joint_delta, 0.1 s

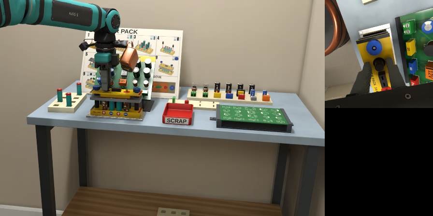R joints 22 -5 105 0 80 69, 566 -209 958, 0 0 -100, 100 -2 0, 30. Camera -696 -525 1312, 94 9 -32, 10 -99 3

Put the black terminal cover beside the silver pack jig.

R501499501504497498470
